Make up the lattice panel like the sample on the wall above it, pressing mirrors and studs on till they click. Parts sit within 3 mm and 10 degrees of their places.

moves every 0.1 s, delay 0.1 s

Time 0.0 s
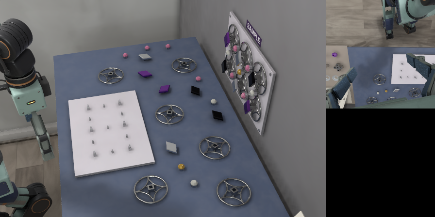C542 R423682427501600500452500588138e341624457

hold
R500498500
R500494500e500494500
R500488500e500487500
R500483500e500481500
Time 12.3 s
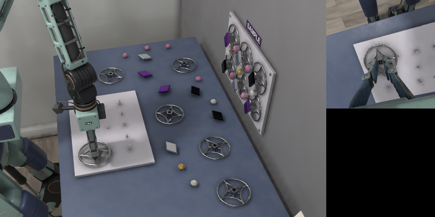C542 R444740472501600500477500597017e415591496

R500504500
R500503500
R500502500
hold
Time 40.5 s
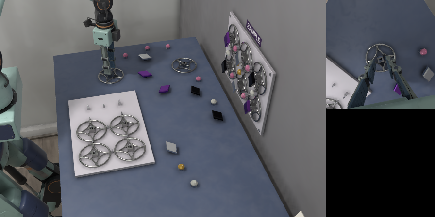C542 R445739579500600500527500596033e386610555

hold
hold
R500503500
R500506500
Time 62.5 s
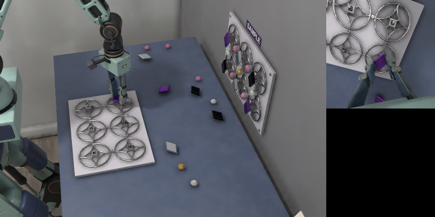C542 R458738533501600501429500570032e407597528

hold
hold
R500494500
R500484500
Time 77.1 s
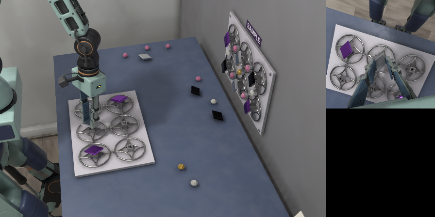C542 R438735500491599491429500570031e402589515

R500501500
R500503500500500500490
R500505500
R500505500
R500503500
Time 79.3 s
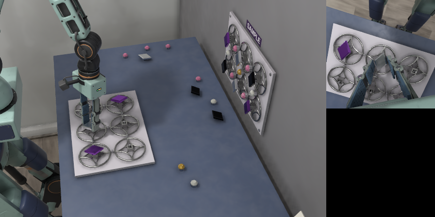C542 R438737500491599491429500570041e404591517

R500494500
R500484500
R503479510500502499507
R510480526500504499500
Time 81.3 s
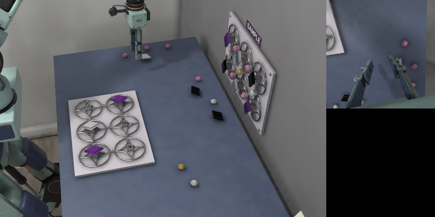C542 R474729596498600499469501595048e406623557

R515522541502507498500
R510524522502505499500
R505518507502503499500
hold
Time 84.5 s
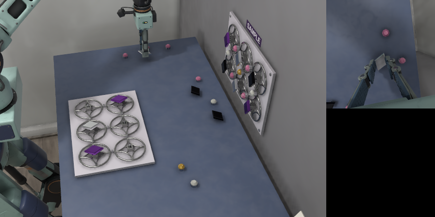C542 R478734605501600501474499597031e408629559

R493483449499491500500
R492493442499491500500
R492498441499491501500e495470478
R492500440499491501500
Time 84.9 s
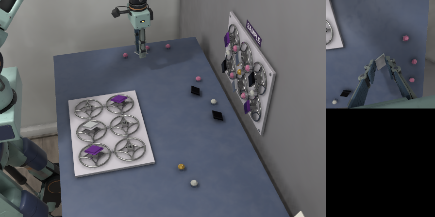C542 R475727583501600501462499592031e405613549

R493500440499492500500
R492500440499492500500
R492500439499491501500
R492500440499491501500e502482474
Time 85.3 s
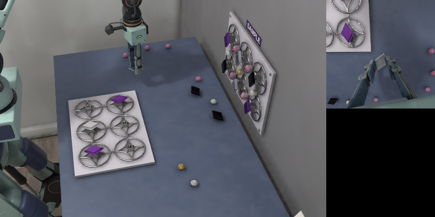C542 R471728557501600501450500587031e405602537

R492500440499491500500e502483474
R492500440499491500500e503485472
R493500441499492501500e504487472
R493501440500492501500e505489472
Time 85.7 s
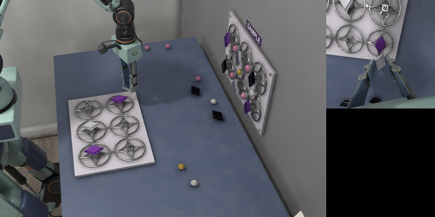C542 R468728531501600501439500579031e406595524

R493503443500491500500
R494510454499492500500
R495516467499494500500
R497516483
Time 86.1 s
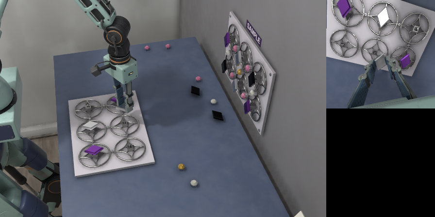C542 R465731509500600501430500571031e411593515

R499511494
R500505500
hold
R500500500
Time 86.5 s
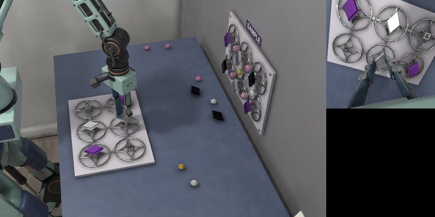C542 R464735506500600500429500570031e413594515

hold
hold
R501501500
R501503500500499500490
R500505500
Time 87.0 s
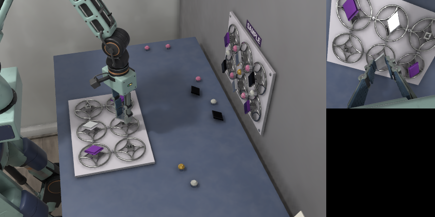C542 R465735506500600500428500570031e413595515

R500505500500500500500
R499503500
hold
hold
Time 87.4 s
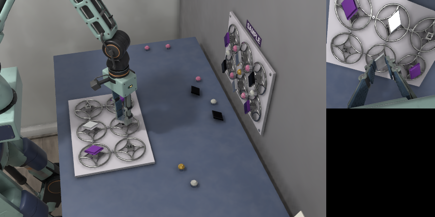C542 R464737506500600500428500570031e414595515

R500500500
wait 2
R500506500
R500512500
R500510500
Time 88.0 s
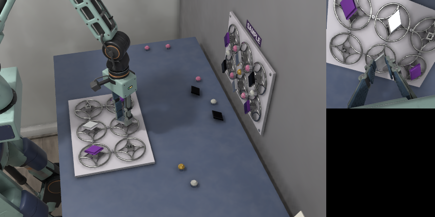C542 R465738506500600500428500570031e415596515

hold
hold
R500504500
R500500500
R499499500
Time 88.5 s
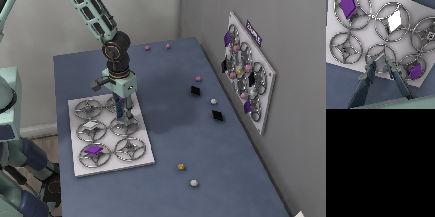C542 R465738506500600500428500570031e415596515

hold
hold
R500500500
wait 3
R500500500500500500510
hold
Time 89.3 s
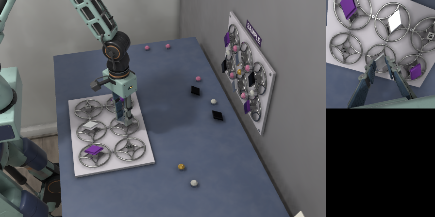C542 R465738506500600500428500570031e415596515

hold
hold
R500496500
R500486500
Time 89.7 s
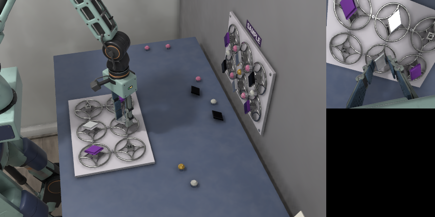C542 R464738506500600500428500570041e415596515

R507478501500503499507
R526478504500511498500
R544485507501519497500
R556494509501523496500
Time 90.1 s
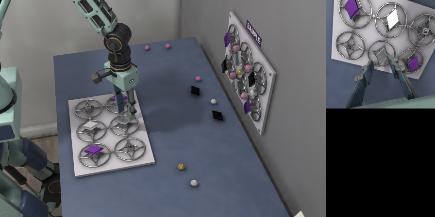C542 R472729507503600501436501577048e413595516

R562498510501525495500
R564500510501525495500e527531521
R563501510501525495500
R563501510501524494500
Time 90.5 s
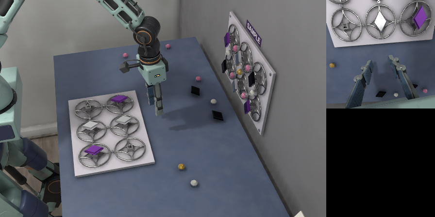C542 R498728511508600500469503595048e425608524

R564500510501525494500
R565501510501525494500
R563504509501525494500
R561511509501525494500
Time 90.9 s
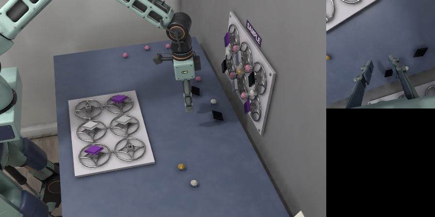C542 R525728516515599496506503600048e437626528

R551518507501522494500
R532524505501516495500
R514520502501510496500
R504511500501505497500
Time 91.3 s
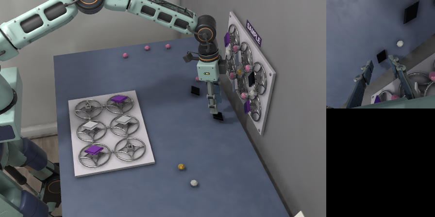C542 R543736518518598492534501594048e446643527

hold
hold
R500504500
R500508500
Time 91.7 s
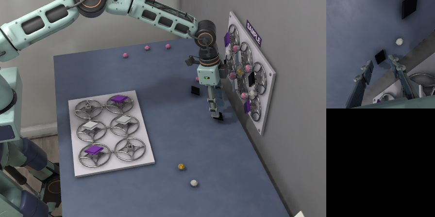C542 R544737518520598493536500593048e446643527

R500512500
R500513500e502510503
R500510500
R500506500
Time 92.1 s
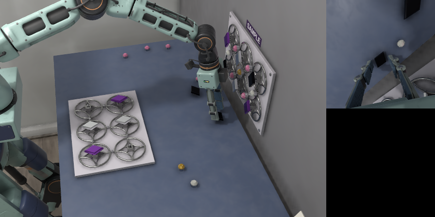C542 R544742518520598493536500593048e446647528

hold
hold
R500500500500500500481
hold
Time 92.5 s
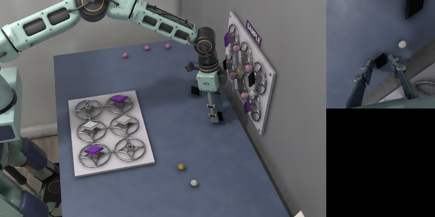C542 R544743518520598493536500593048e446647528

hold
hold
hold
hold
R500491500500500500496
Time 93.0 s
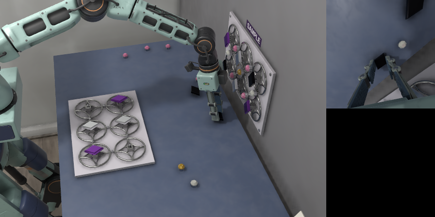C542 R544743518520598493536500593032e446647528

R499481499500499500500
R494468496500493500500
R485463491500486501500
R471469484500481501500
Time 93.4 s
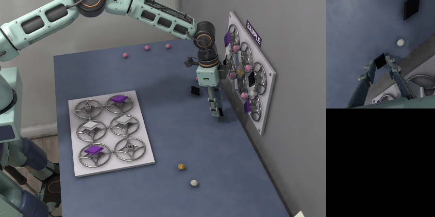C542 R542734517521598494529499596031e443636527

R458482477500480501500
R451493474500480500500
R450498473499480501500e477458483
R449501472499479501500e479463478
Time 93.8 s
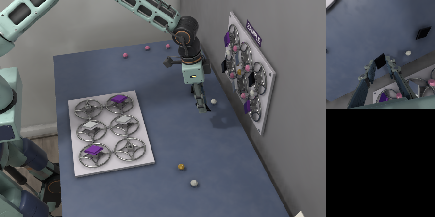C542 R524727507523597501500499600031e432614521

R449501472500479501500e481466472
R449500472500480501500
R449500472499479502500
R449500472499479502500
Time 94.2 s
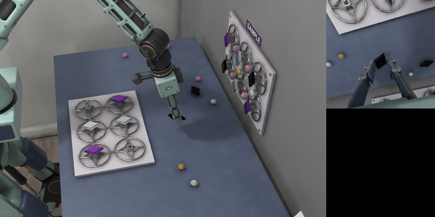C542 R502727495522597507470500595031e423599508

R449501472500479501500
R450502472500479501500
R452504473500480501500
R461510478500482501500
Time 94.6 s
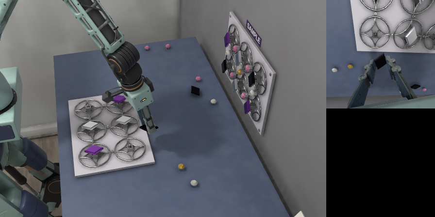C542 R480727483519598512442501581031e414591493

R472516485500485501500
R486516492e508505491
R496511497500498500500e508505498
R499506500
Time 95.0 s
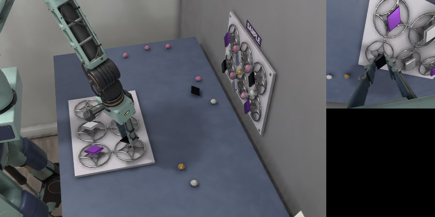C542 R470733477516598515429500570031e416592487

hold
hold
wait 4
R501500500
hold
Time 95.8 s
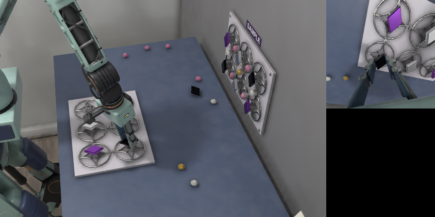C542 R470734478516598515429501570031e417592487

hold
hold
R500501500
R500503500500500500490
R500504500
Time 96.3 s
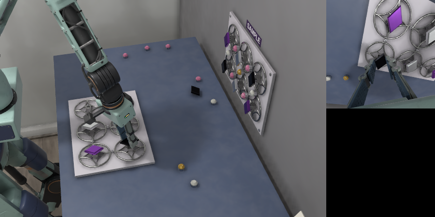C542 R470735478516598515429501570031e417593487

R500505500
hold
R500502500
hold
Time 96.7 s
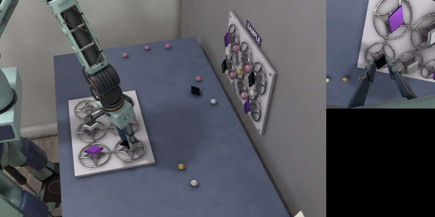C542 R470736478516598515429501570031e418593487

hold
R500506500
R500511500
R501509500
hold
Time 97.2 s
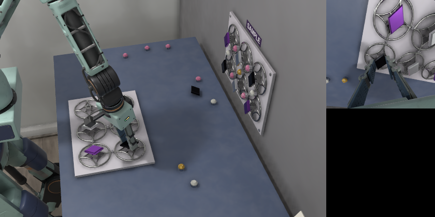C542 R470737478516598515429501570031e419594486

hold
R501504500
R501500500
R500499500
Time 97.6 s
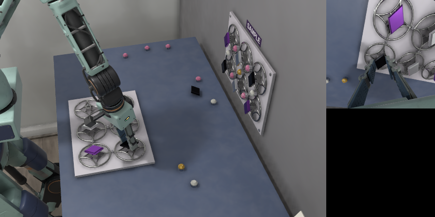C542 R470737478516598515429500570031e419594486

hold
hold
R501499500500500500510
hold
hold
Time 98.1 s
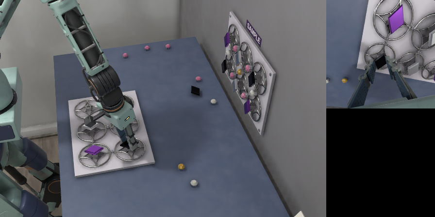C542 R470737478516598515429501570039e419594486

hold
R500494500
R500484500
R506478509500504501507
